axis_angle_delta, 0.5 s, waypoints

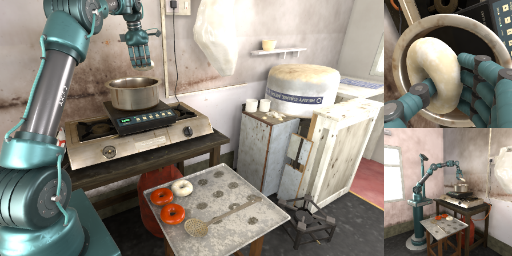R 562 455 1154, 20 16 -97, -47 -85 -24, 24, tips 0 -23 145, 35 19 146, 12 20 147, -12 20 146, -35 19 146. Camera 50 -498 1305, 59 69 -42, 76 -65 -1

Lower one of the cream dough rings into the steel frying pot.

position: 0.4 3.4 -8.9; rotation: -0.52 0.85 0.07 4.2; gripper: 2.1; thumb: 0.0 0.1 -0.1; index: 0.0 0.0 0.0; middle: 0.0 -0.1 0.0; ring: 0.0 0.0 0.0; little: 0.0 0.0 -0.1
